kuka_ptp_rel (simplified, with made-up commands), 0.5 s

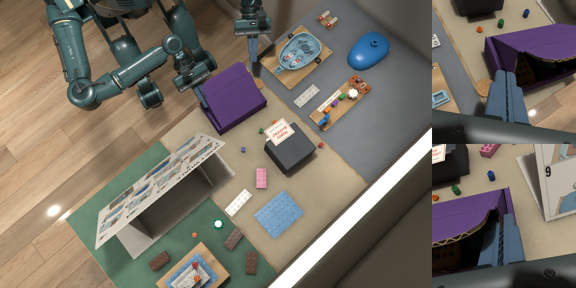R joints 79 21 -87 113 -156 93 88, 523 -15 96, 83 1 -56, 2 -100 1, 2. L joints 89 70 -87 128 -119 49 41, 490 186 134, 68 -39 -63, -49 -87 1, 0. Torso joints 262. Base. Camera 952 -179 1190, -26 10 -96, 53 84 -5

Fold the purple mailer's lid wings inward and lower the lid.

R: GRIP(3.1)
L: PTP_REL {A1 0.43, A2 0.39, A3 2.98, A4 -13.53, A5 37.22, A6 -5.91, A7 -47.37}
L: GRIP(0.3)
